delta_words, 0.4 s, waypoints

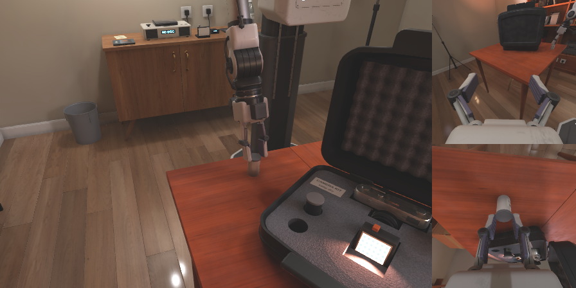R 93 413 632, 13 95 -28, 91 1 42, 33. L 805 295 993, -44 7 -90, -89 12 44, 96. Camera 480, -1 52 85, 100 1 0

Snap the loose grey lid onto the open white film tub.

R down 10 away 4 tipaway 0 close 33 L left 1 near 2 tipaway 0
